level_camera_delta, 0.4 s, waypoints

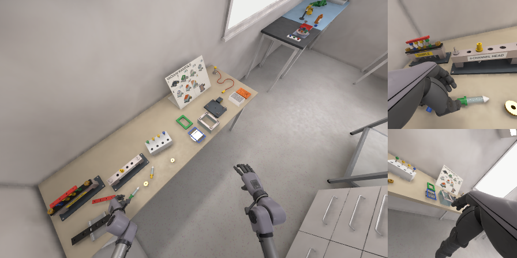R 255 760 100, -9 94 33, -25 -34 91, 96, tips 15 -12 123, 26 105 124, 5 106 125, -16 106 122, -40 102 103. L -419 905 -5, 12 95 29, 96 -4 -29, 29, tips 15 -25 124, 22 -69 125, 5 -69 125, -11 -40 66, -27 -37 60. Base. Head 0 62. Camera 968, 0 88 47, 100 0 0

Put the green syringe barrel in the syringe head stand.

R500500500500500500500t500500500 L505546504500500500498t500499500i500502500m500502500r500500500l500500500 B500500500
